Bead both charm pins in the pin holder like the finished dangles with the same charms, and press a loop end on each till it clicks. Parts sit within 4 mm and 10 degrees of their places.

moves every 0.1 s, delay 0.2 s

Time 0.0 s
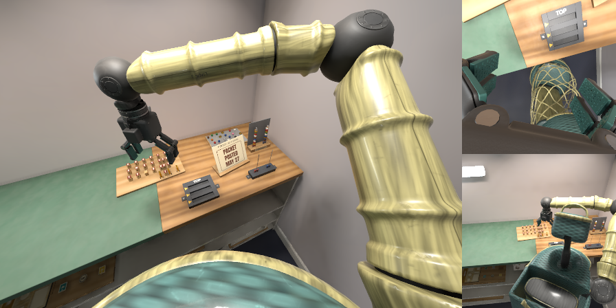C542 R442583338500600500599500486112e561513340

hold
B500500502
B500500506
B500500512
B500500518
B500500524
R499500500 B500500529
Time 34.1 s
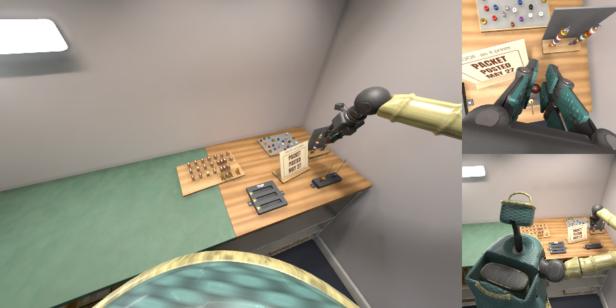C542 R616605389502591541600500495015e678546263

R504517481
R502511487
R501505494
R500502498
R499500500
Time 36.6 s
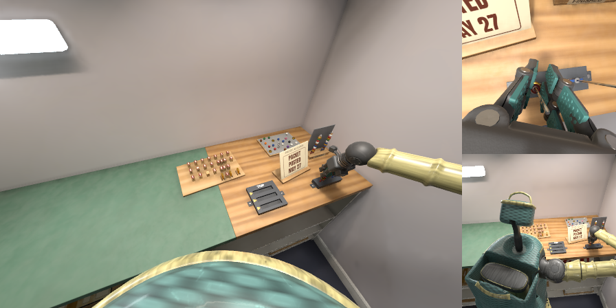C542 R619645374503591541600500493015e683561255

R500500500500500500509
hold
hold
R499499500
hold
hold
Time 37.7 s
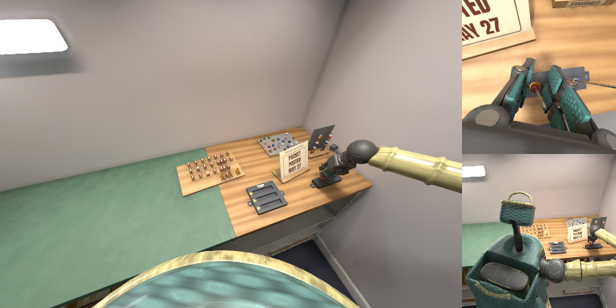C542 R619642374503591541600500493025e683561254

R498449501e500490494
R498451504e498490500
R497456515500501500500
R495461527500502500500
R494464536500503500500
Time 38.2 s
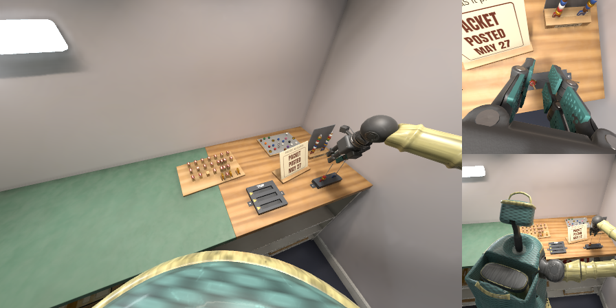C542 R619619375502591541600500493025e683555251

R493466541500503499500
R492473545500502499500
R491481549500502500500e480484543
R491491553500503500500
R491500553501503500500
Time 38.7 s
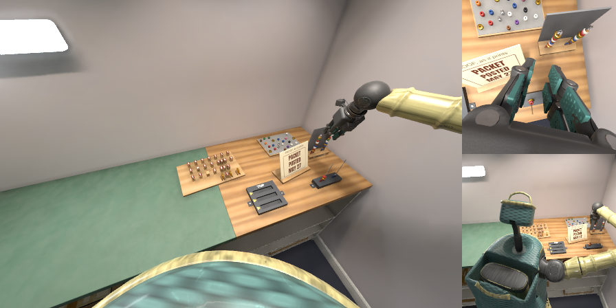C542 R616600397504592540599500489025e675543268

R491503554501503500500
R491504553501503499500
R490505553501502499500
R491505554501502500500
R491505554501503500500
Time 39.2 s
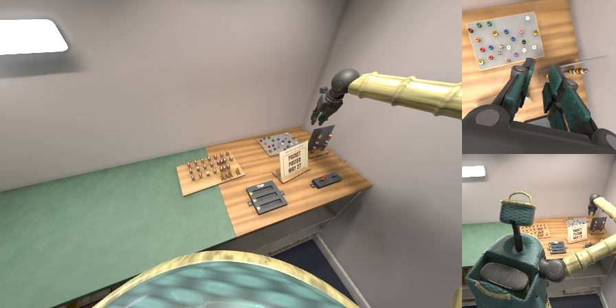C542 R612599423506592539599500484025e662537293

R491505553502503499500
R491504553502502499500
R491505553501502499500
R492509553501503499500
R492514551501503500500
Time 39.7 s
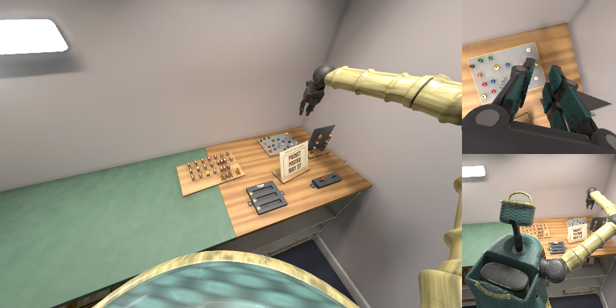C542 R607602455508592539598500480025e643539316

R493525544501502500500
R495536533502502499500
R498547520
R500552509
R502555502
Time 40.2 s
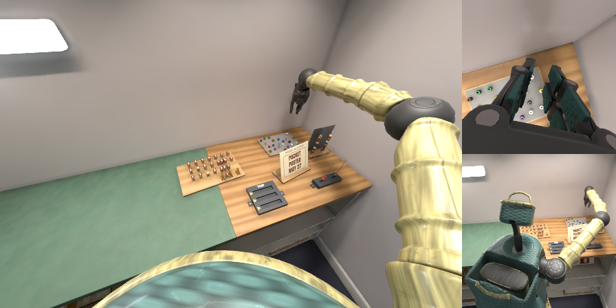C542 R603615477509592539597501476025e621550336

R501552500
R500545499
R500536499
R500525499
R500516499
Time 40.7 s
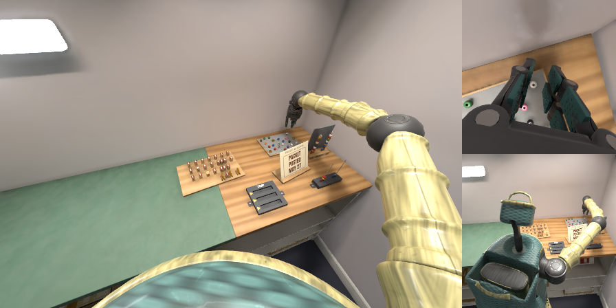C542 R603642479510591539597500475025e618564340

R499509499
hold
hold
hold
R500499500
hold
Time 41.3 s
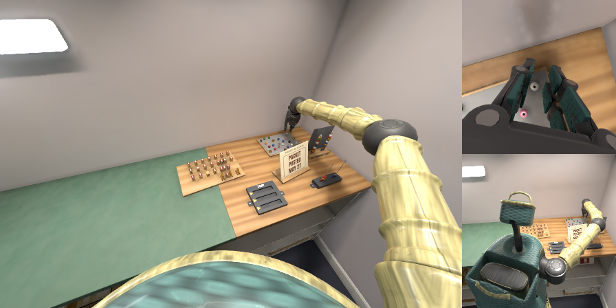C542 R603648479510591540597500475025e618568340

R500499500
R500499500
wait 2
R499509499
R499518498
R499519499
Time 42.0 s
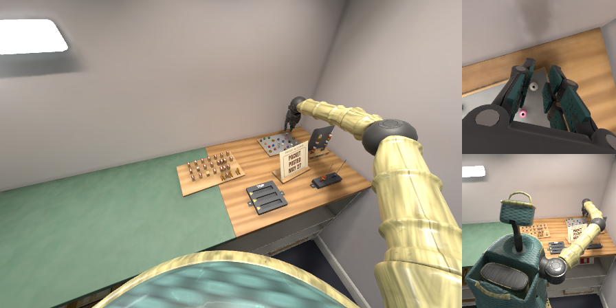C542 R604648479510591540597500475025e618568340

R500513500
R499506499
R499501499
hold
hold
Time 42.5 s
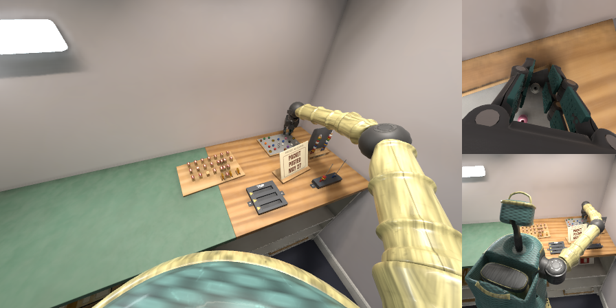C542 R603655478510591540597500475025e617572341

R500500500500500500488
hold
R499499500
hold
R499497500
R500489500
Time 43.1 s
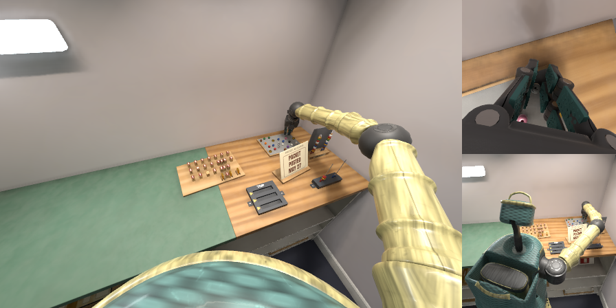C542 R603655479510591540597500475015e617572341

R500477500
R500463499
R499453499
R499446500
R500445500
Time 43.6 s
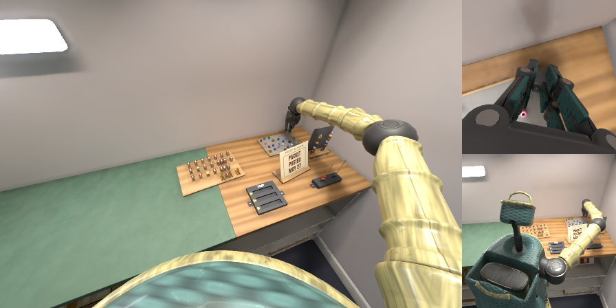C542 R603646478510591540597500475015e619567340

R501445498499500500500
R501446495
R502451486
R504458474500499500500
R506470461500498500500
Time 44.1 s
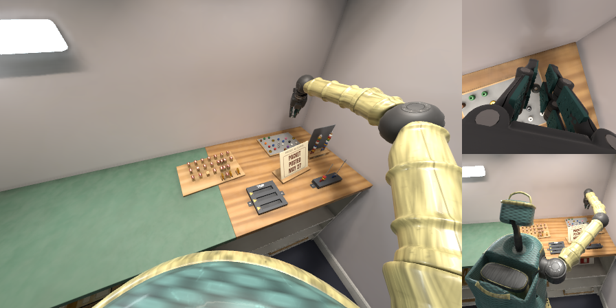C542 R604617478510591539597500476015e620553337

R508481452500497500500
R509490448499497501500
R509494446499497501500
R508497446e540494458
R508497445499498500500e538498458
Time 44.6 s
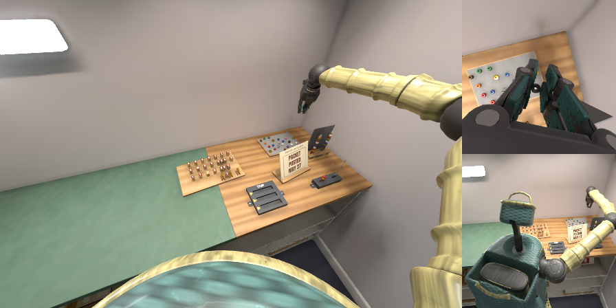C542 R607602457509591541598500479015e640540320

R508497445499497500500
R509497445499497501500
R509496446499497501500
R508496446498497500500
R507497446498497500500
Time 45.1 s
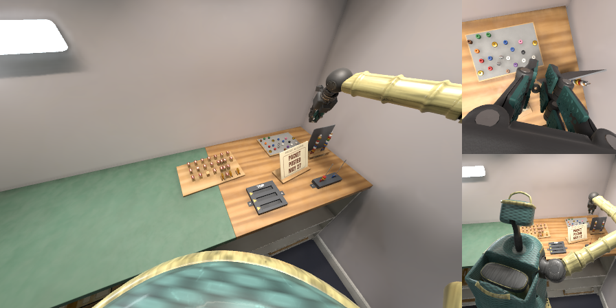C542 R612600428507591541599500483015e660538296

R508499446
R509506446499498501500
R508515448499497500500e523521456
R507524453499497500500
R506531459499497500500
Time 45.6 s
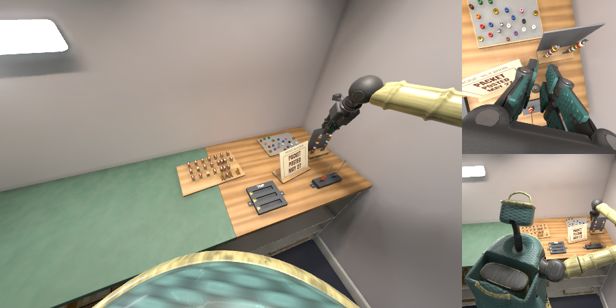C542 R616599399505591541599500488015e674541271

R504530467
R503525473499498500500
R502518481
R501512487
R500506493
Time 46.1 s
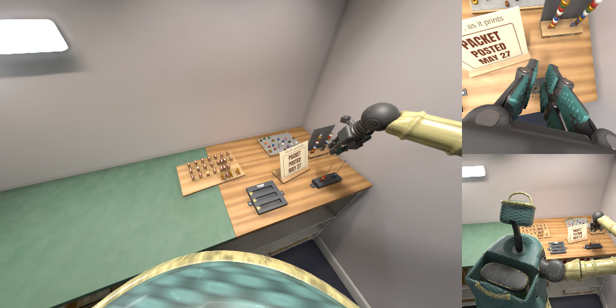C542 R619612379503591541600500492015e681552254

hold
hold
hold
hold
hold
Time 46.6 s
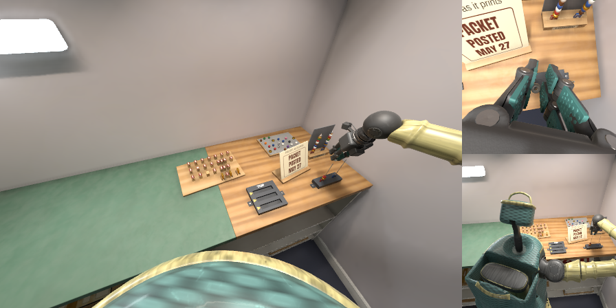C542 R620616375503591541600500493015e682554251

hold
R498500500
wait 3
R499505498
R499510496
R499511497
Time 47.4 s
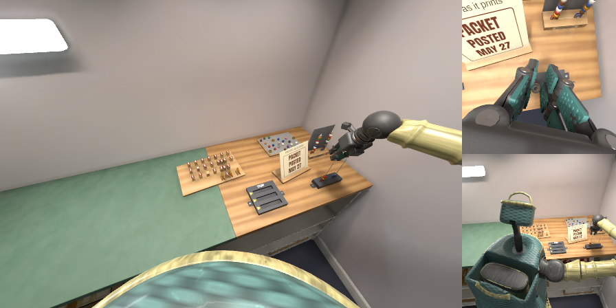C542 R620616375503591541600500493015e682554251

R500509499
R500509499
R499512499
R499521500
R499531500
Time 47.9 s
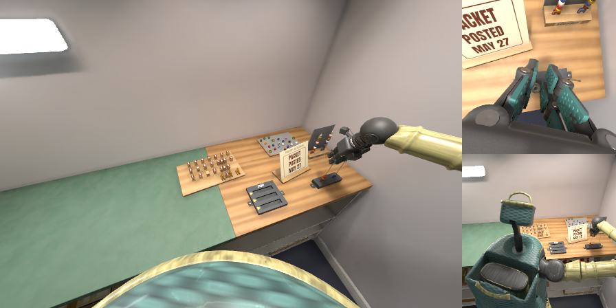C542 R620621374503591541600500493015e683555250

R499534500
R499533499e501511504
R499526499
R500519499
R499508500
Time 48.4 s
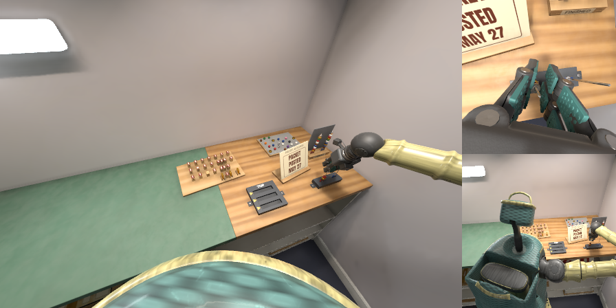C542 R619637374503591541600500493015e683559253

R499502500
hold
hold
R499500500500500500509
hold
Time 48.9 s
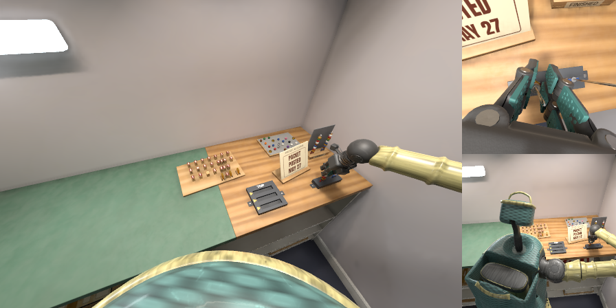C542 R620642374503591541600500493015e683561254

hold
hold
R500493500
R500483500
R499469500
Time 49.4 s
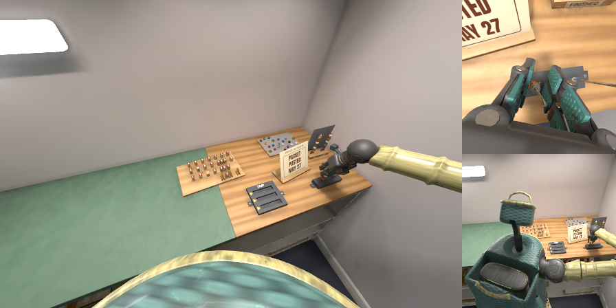C542 R619642374503591541600500493024e683561254

R499456500
R498450502
R497449505
R494453514
R490457525e491481523
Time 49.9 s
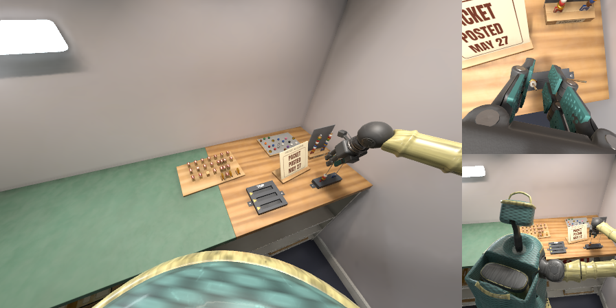C542 R619622375503591541600500493024e683556251

R486462535
R483469541
R481478545
R479491548
R479502550
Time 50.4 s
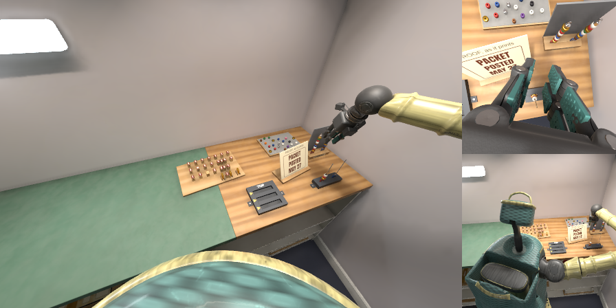C542 R613601391503592540600500493024e677544264

R480509551
R480511551e474499547
R479512550
R479513550
R480513550
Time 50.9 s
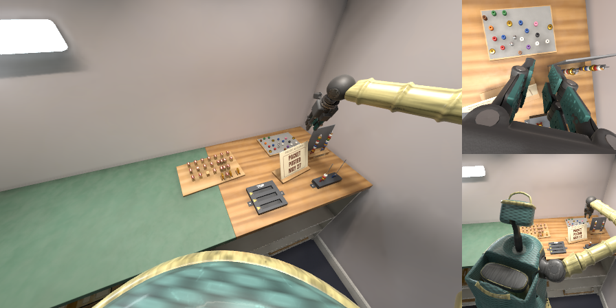C542 R602603418503592540600500493024e663538290

R480512550
R479512550
R480515549
R481520548
R483528543
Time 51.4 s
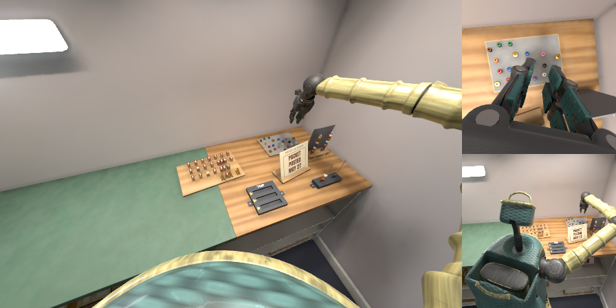C542 R591610445502592540600500493024e646540314

R487538534
R492547522
R497552510
R500549503
R501543500
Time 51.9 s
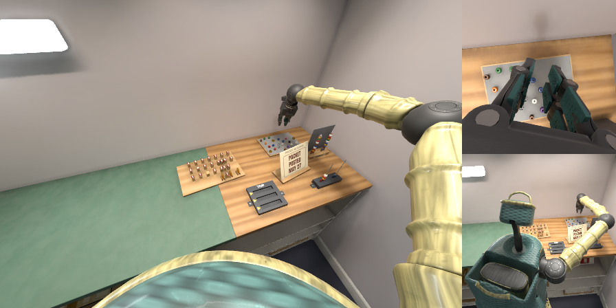C542 R584629463503592540600500493024e629551331

R500532499
R500522499
R500512499
hold
hold
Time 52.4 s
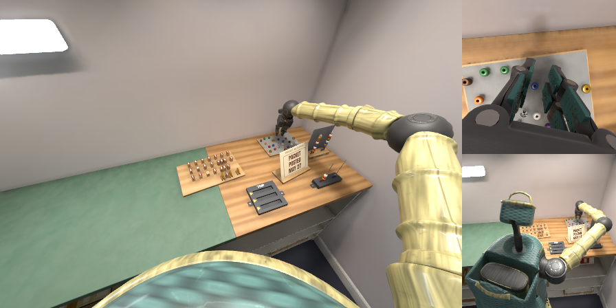C542 R584647464503591540600500493024e627560334

hold
hold
R500510500
R501519499
R501520499
R500512500
